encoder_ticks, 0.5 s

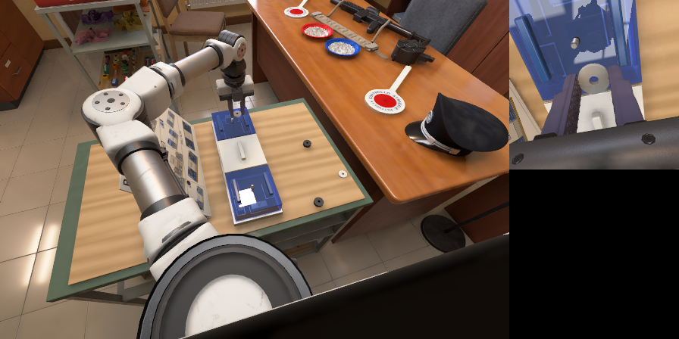R joints -28 96 97 77 83 85 -50, 835 -114 151, 0 0 -100, 1 -100 0, 28. Torso joints 609. Base. Camera 239 -18 669, 54 -15 -83, -26 -97 0
1735,3138,3147,2929,2991,3014,1484,28,609,0,0,2048

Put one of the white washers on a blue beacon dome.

1732,3136,3149,2895,2993,3015,1520,24,609,0,0,2048
